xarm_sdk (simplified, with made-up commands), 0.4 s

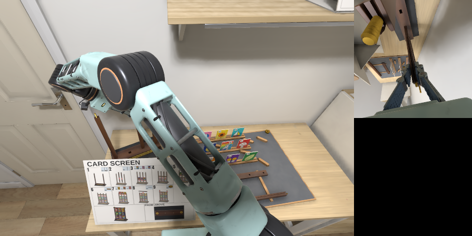R 541 294 311, 23 -57 -79, 93 37 0, 14. Base. Camera 0 131 830, 69 -4 -72, -5 -100 0
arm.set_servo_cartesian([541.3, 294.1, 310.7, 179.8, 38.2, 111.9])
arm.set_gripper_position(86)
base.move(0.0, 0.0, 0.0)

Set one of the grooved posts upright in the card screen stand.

arm.set_servo_cartesian([541.9, 294.8, 302.6, 179.5, 38.0, 111.7])
arm.set_gripper_position(0)
base.move(0.0, 0.2, 0.0)
